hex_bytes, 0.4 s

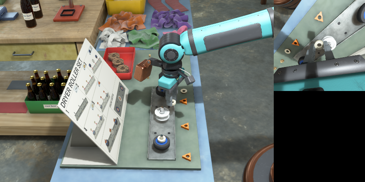R 79 778 960, 0 100 0, -56 0 -83, 26. Camera 882, -4 60 80, 100 7 0

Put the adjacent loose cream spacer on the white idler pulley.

7578E7821800800800FFF
